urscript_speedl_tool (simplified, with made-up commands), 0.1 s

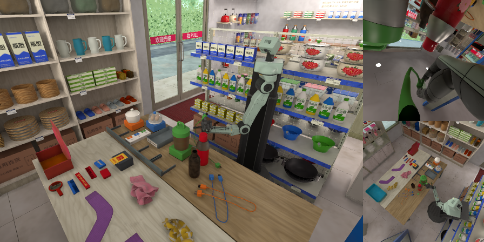R 168 727 1330, -14 -98 -14, 16 12 -98, 10, tips 19 36 148, 21 77 150, 8 54 75, -14 52 68. Base. Camera 1043, -1 49 87, 100 1 0

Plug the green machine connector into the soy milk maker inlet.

speedl(in_tool([0.070, -0.094, -0.181, 0.02, 0.08, -0.71]), a=5)
rq_move(255)
set_thumb([0.000, 0.000, 0.000])
set_index([0.000, 0.000, 0.000])
set_middle([0.000, 0.000, 0.000])
set_ring([0.000, 0.000, 0.000])
set_base([0.000, 0.000, 0.00])
